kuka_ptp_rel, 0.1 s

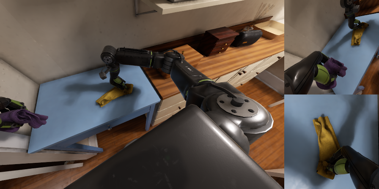R joints 70 28 -74 88 73 -97 11, 454 -133 155, -43 -45 -78, 54 56 -63, 0, tips 16 38 126, 22 52 126, 4 52 126, -12 48 122, -28 50 109. L joints 39 64 -14 127 80 -88 12, 402 266 310, 0 1 -100, -84 55 0, 15, tips 15 -28 124, 21 -58 126, 4 -59 125, -12 -53 122, -28 -54 109. Torso joints 412. Base. Camera 81 -36 640, 46 -29 -84, -53 -85 0

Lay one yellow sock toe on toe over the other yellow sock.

R: PTP_REL {A1 -0.83, A2 1.77, A3 0.96, A4 2.65, A5 -0.81, A6 2.31, A7 0.45}
R: GRIP(19.6)
R: SET_thumb({thumb_x -0.6, thumb_y -9.2, thumb_z 0.8})
R: SET_index({index_x -0.2, index_y 5.0, index_z -0.4})
R: SET_middle({middle_x -0.1, middle_y 5.4, middle_z 0.4})
R: SET_ring({ring_x 0.0, ring_y 7.4, ring_z 0.3})
R: SET_little({little_x 1.0, little_y 7.3, little_z -0.1})
L: GRIP(11.8)
